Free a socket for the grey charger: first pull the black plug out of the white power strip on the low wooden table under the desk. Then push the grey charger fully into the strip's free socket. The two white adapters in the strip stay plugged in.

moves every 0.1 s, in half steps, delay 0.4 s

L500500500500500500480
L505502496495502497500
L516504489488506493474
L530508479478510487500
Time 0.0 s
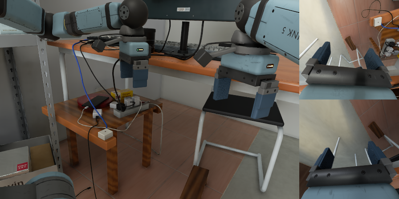C520 R550539350500600500459500591094e550510252 L491539393500600500459500591094e409506451

L545510467466516481500
L553512460458520474500
L557514459456520469500
L557516459457520464500
L554514462458520460500
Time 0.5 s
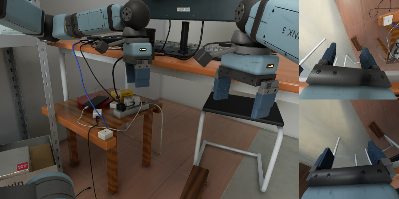C520 R550539350500600500459500591094e550510252 L497541389509598483467519592066e409509450

L549514468461516457500
L544514471466514451500
L537516477471510448500
L529516486475508447500
L521514494479506446500
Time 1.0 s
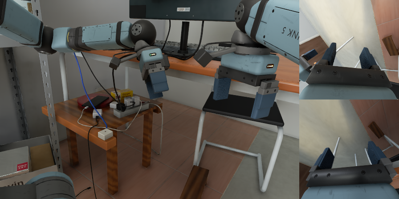C520 R550539350500600500459500591094e550510252 L512545378532576443498560580066e406520445

L513512503485502446500
L505512509491498455500
L500508508495498468500
L502504506498498484500
L501502502498500494500
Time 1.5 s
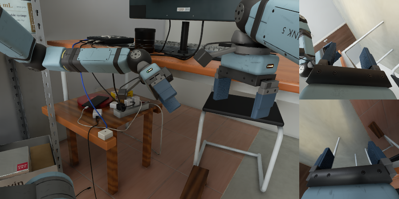C520 R550539350500600500459500591094e550510252 L519549375556539427537568564066e397535437

hold
hold
L500500500499498498486
L496502507502496491500e487502497
L490506515505494480478
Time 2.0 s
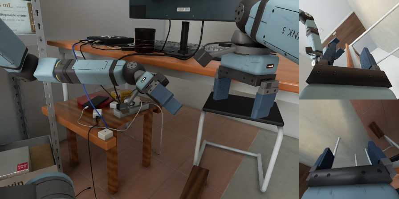C520 R550539350500600500459500591094e550510252 L519550377562527426546563563066e393541433

L481510528507490467500
L473512537510488456500
L467514545517484450500
L462516550523482450500
L455518554529484455500
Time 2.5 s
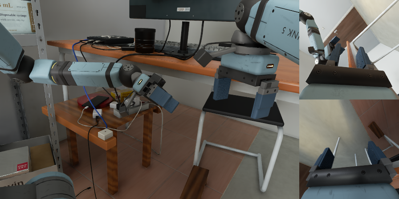C520 R550539350500600500459500591094e550510252 L517551380569520431552553567044e386544430

L451518555534484459500e438536428
L449518554539484462500e442526435
L446520552544484465500e449522435
L444520553546484471500e454518440
L446520552549486474500e460514447
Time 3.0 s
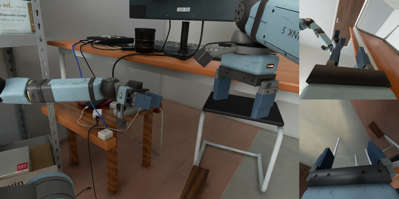C520 R550539350500600500459500591094e550510252 L505555394583501444556510582044e368557410

L448520552552488477500e464508454
L447522550552488479500e468504459
L449522549551486484500e467502464
L451522549553486487500e470500467
L453522548556488491500e472496473
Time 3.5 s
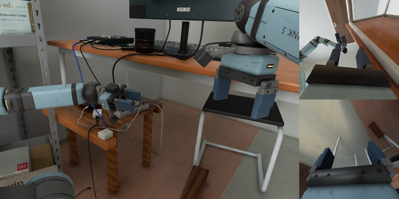C520 R550539350500600500459500591094e550510252 L490561409590500456540458581044e355561394

L453524548557488495500
L455524548555486497500
L457524547554486501500
L459524547554486506500e473490487
L462524548554486508500e474486489
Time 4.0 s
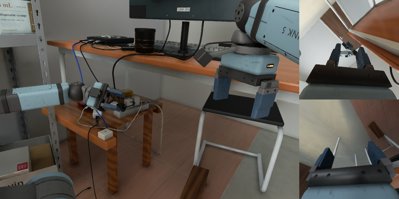C520 R550539350500600500459500591094e550510252 L476567423595509469525418552044e347561386

L465522547553484510500e475486492
L467522546552484515500
L472524547551484519500
L474524549550484523500
L478524548547486528500
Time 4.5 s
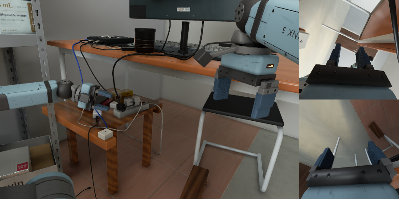C520 R550539350500600500459500591094e550510252 L465574436596525492525404507044e340558381

L484524546544488531500e496486522
L490524546541494536500e512504513
L494524547542498538500e524512512
L499526548540502541500e530514517
L501526549540506541500e530510525
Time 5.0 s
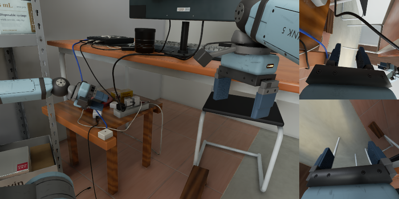C520 R550539350500600500459500591094e550510252 L458581450587545520549419469044e335553385

L506528552540508539500e529502538
L511530553540510539500e523484560
L517532553539514537500e522474573
L521532552538516531500e524470570
L516526541529512523500e524480549
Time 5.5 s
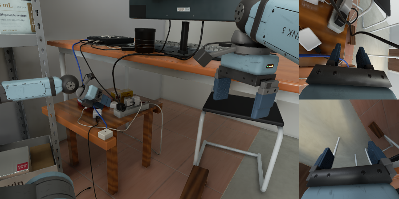C520 R550539350500600500459500591094e550510252 L458588463568562539570460442044e342555392

L510518528519508516500e520494526
L506510513508504508500
L503502503502502501500
hold
hold
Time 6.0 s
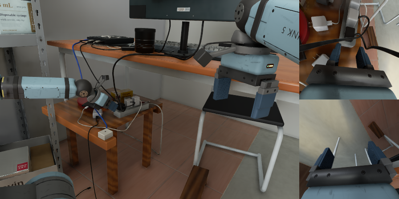C520 R550539350500600500459500591094e550510252 L463595476557564551568498427044e348550407

L503502503
L506502507
L514502513e512490522
L519504517e516482535
L518506520e519486530
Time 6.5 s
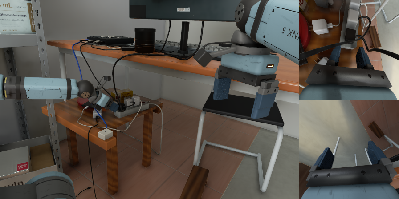C520 R550539350500600500459500591094e550510252 L463596476557564552568500426044e349550408

L517504518501500502460
L514504515501500502460
L511502509500500500460
L504502505500500500460
hold
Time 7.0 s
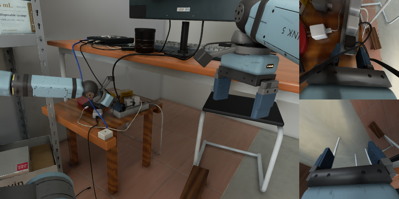C520 R550539350500600500459500591094e550510252 L468597481556564552568500426044e353547414

hold
hold
L500502500e503512489
Le510532470
Le517546456
